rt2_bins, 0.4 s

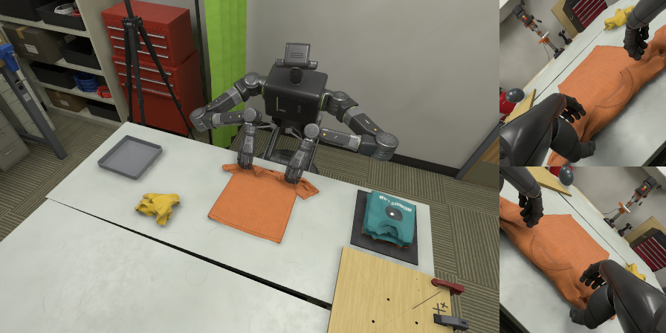R 476 -90 35, 13 0 -99, 97 21 12, 51, tips 15 14 124, 21 80 125, 4 80 125, -13 80 121, -27 82 109. L 478 117 33, 12 0 -99, -97 20 -12, 50, tips 15 -14 124, 21 -80 125, 4 -80 125, -13 -80 122, -28 -82 109. Base. Camera 1369 230 1026, -64 -23 -73, -36 93 2

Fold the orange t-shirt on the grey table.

0 133 128 126 129 158 131 119 128 128 128 128 128 128 128 128 128 128 128 128 128 128 128 132 128 127 127 159 125 121 128 128 128 128 128 128 128 128 128 128 128 128 128 128 128 128 128 128
